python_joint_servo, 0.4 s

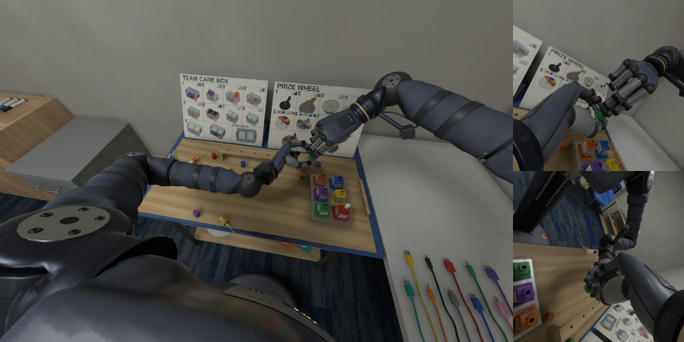R joints 92 22 -93 71 139 -80 -108, 524 0 249, 9 32 -94, -83 55 11, 5, tips 15 36 124, 24 55 126, 6 56 126, -10 40 61, -21 40 55. L joints 48 45 -82 121 -42 -46 165, 523 12 225, 42 -88 -21, -89 -35 -29, 19, tips 15 -31 124, 24 -65 125, 7 -65 125, -10 -42 56, -22 -42 51. Torso joints 723. Base. Head 23 53. Camera 119 29 626, 56 24 -79, 39 -92 0
right.servo_j([1.607, 0.380, -1.624, 1.235, 2.420, -1.393, -1.878])
right.gripper.move(0.005)
right.move_thumb(0.015, 0.036, 0.124)
right.move_index(0.024, 0.055, 0.126)
right.move_middle(0.006, 0.056, 0.126)
right.move_ring(-0.010, 0.040, 0.061)
right.move_little(-0.021, 0.040, 0.055)
left.servo_j([0.831, 0.787, -1.432, 2.104, -0.728, -0.796, 2.889])
left.gripper.move(0.019)
left.move_thumb(0.015, -0.031, 0.124)
left.move_index(0.024, -0.065, 0.125)
left.move_middle(0.007, -0.065, 0.125)
left.move_ring(-0.010, -0.042, 0.056)
left.move_little(-0.022, -0.042, 0.051)
torso.move(0.723)
base.move(0.000, 0.000, 0.000)
head.move(0.400, 0.918)

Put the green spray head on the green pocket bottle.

right.servo_j([1.606, 0.381, -1.620, 1.233, 2.426, -1.395, -1.880])
right.gripper.move(0.000)
right.move_thumb(0.016, 0.051, 0.119)
right.move_index(0.022, 0.048, 0.123)
right.move_middle(0.006, 0.049, 0.123)
right.move_ring(-0.010, 0.041, 0.057)
right.move_little(-0.021, 0.041, 0.053)
left.servo_j([0.778, 0.777, -1.368, 2.104, -0.722, -0.772, 2.838])
left.gripper.move(0.026)
left.move_thumb(0.016, -0.026, 0.124)
left.move_index(0.024, -0.069, 0.125)
left.move_middle(0.007, -0.069, 0.125)
left.move_ring(-0.010, -0.041, 0.056)
torso.move(0.721)
